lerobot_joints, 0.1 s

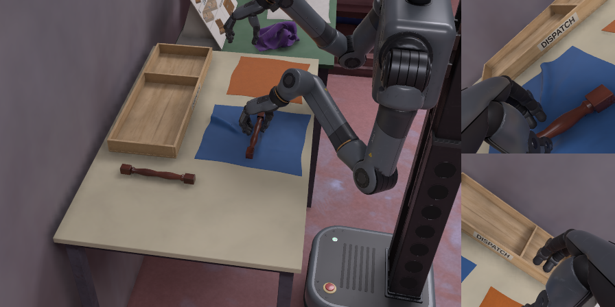R joints 17 17 -8 127 13 -100 21, 543 -209 197, 4 5 -100, 100 3 4, 60, tips 17 8 124, 27 85 125, 6 85 124, -16 86 121. L joints 1 14 -48 119 -21 -85 50, 446 39 37, 4 1 -100, -100 -2 -4, 22, tips 17 -28 124, 25 -66 125, 6 -67 125, -14 -67 121. Torso joints 698. Base. Camera 227 1426 1120, 16 -75 -65, -98 -21 0
{"right_j1.pos": 16.7, "right_j2.pos": 16.6, "right_j3.pos": -8.2, "right_j4.pos": 126.5, "right_j5.pos": 12.7, "right_j6.pos": -99.8, "right_j7.pos": 21.3, "right_grip.pos": 63, "right_thumb_x.pos": 17.0, "right_thumb_y.pos": 8.2, "right_thumb_z.pos": 123.7, "right_index_x.pos": 27.0, "right_index_y.pos": 84.8, "right_index_z.pos": 124.8, "right_middle_x.pos": 5.6, "right_middle_y.pos": 85.2, "right_middle_z.pos": 124.4, "right_ring_x.pos": -16.0, "right_ring_y.pos": 85.5, "right_ring_z.pos": 121.2, "left_j1.pos": 0.6, "left_j2.pos": 14.3, "left_j3.pos": -48.3, "left_j4.pos": 119.5, "left_j5.pos": -20.6, "left_j6.pos": -84.5, "left_j7.pos": 50.2, "left_grip.pos": 23, "left_thumb_x.pos": 16.9, "left_thumb_y.pos": -27.6, "left_thumb_z.pos": 123.6, "left_index_x.pos": 25.2, "left_index_y.pos": -65.9, "left_index_z.pos": 124.7, "left_middle_x.pos": 5.6, "left_middle_y.pos": -66.5, "left_middle_z.pos": 125.0, "left_ring_x.pos": -14.4, "left_ring_y.pos": -66.8, "left_ring_z.pos": 120.5, "t1.pos": 697.6, "forward.pos": 0.0, "left.pos": 0.0, "turn_left.pos": 0.0}

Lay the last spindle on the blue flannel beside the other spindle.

{"right_j1.pos": 16.8, "right_j2.pos": 16.6, "right_j3.pos": -8.2, "right_j4.pos": 126.5, "right_j5.pos": 12.7, "right_j6.pos": -99.9, "right_j7.pos": 21.3, "right_grip.pos": 63, "right_thumb_x.pos": 17.1, "right_thumb_y.pos": 8.0, "right_thumb_z.pos": 123.7, "right_index_x.pos": 26.9, "right_index_y.pos": 85.1, "right_index_z.pos": 124.8, "right_middle_x.pos": 5.6, "right_middle_y.pos": 85.1, "right_middle_z.pos": 124.6, "right_ring_x.pos": -15.9, "right_ring_y.pos": 85.3, "right_ring_z.pos": 121.2, "left_j1.pos": 4.0, "left_j2.pos": 12.8, "left_j3.pos": -47.1, "left_j4.pos": 123.3, "left_j5.pos": -19.2, "left_j6.pos": -92.0, "left_j7.pos": 48.4, "left_grip.pos": 40, "left_thumb_x.pos": 16.9, "left_thumb_y.pos": -17.9, "left_thumb_z.pos": 123.6, "left_index_x.pos": 26.2, "left_index_y.pos": -75.6, "left_index_z.pos": 124.7, "left_middle_x.pos": 5.6, "left_middle_y.pos": -75.6, "left_middle_z.pos": 125.0, "left_ring_x.pos": -15.4, "left_ring_y.pos": -75.9, "left_ring_z.pos": 120.5, "t1.pos": 697.4, "forward.pos": 0.0, "left.pos": 0.0, "turn_left.pos": 0.0}
